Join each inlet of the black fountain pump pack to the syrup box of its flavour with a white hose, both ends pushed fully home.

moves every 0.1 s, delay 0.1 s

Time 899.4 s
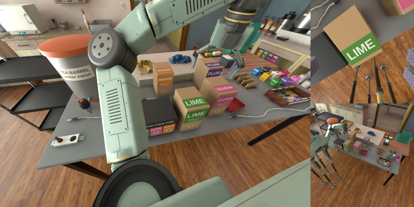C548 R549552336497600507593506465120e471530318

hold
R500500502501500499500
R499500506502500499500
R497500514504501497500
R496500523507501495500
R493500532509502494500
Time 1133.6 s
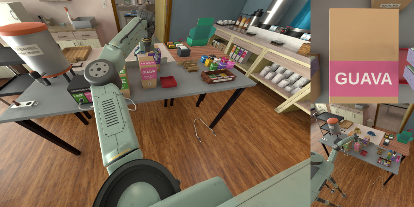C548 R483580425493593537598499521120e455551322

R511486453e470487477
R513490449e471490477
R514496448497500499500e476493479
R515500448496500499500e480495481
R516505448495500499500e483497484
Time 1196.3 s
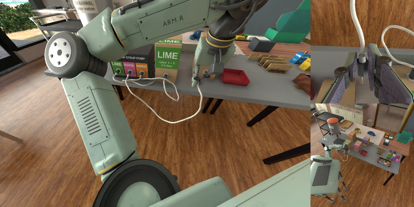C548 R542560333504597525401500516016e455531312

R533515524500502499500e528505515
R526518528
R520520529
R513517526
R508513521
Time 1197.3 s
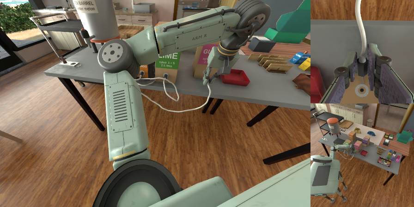C548 R561572352505597525402500519016e472538323

hold
R501500506500500500504
R503500512
R504500513
R503500511
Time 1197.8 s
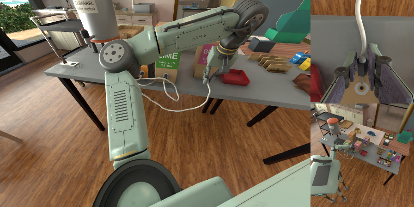C548 R562572355505597525402500519016e473538323

R502499510501500499500
R502500510e502498499
R502500510
R502500510
R502500511
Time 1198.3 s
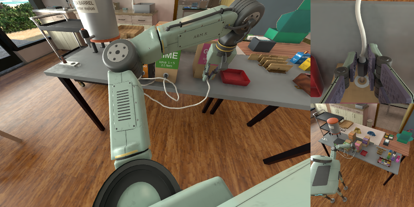C548 R563572360505596526402500519016e475538324

R503500513
R503500514
R503501516
R502501513
hold
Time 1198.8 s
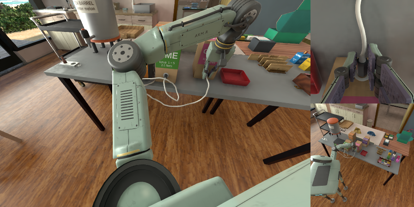C548 R564572365505597525402500519016e478539325

hold
R501501503
R500501500
R500501499
hold
hold
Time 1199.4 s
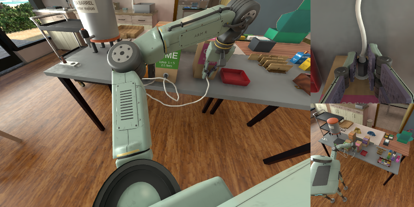C548 R564572365506597526402501519016e478539325

R500500500500500501515
R500500501
R500500501500500500500
hold
hold
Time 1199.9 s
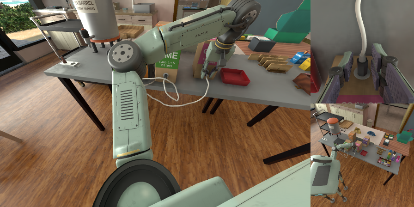C548 R564572365505597526402500519031e478539325

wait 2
R500497499
R500492496
R499484490
R499479484e499486493
R503475476e502487494
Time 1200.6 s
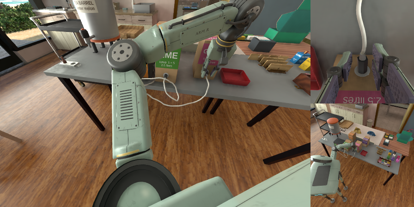C548 R564569363505596526402500519031e478538324

R508473470501499500500e510494498
R518477466e518495499
R525481465501498500500
R531482464501498500500
R533483466501497500500
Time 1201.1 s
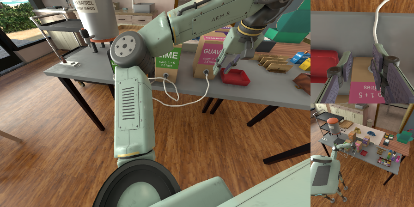C548 R570556348505596527401500517031e484532322

R534484467501498500500e537490494
R533485466501498500500e539495495
R531486468501498499500
R527488473501498499500
R519491482
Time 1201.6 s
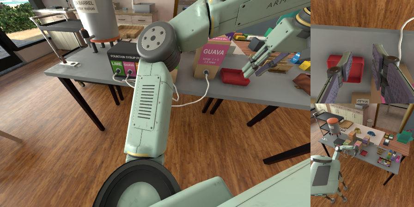C548 R587548330504595529401500513031e503527319

R512494488e515499496
R505498495500500500500e508502500
hold
hold
R500500500
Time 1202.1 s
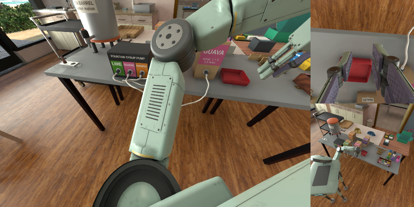C548 R593545325504595530401500512031e510526316

hold
hold
hold
hold
hold
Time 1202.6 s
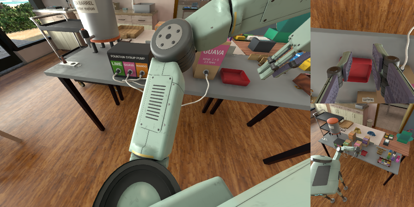C548 R593545325504595530401500512031e510526316

hold
hold
hold
hold
hold
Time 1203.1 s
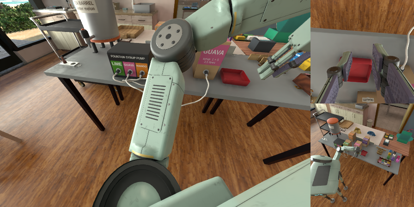C548 R593545325504595530401500512031e510526316

done
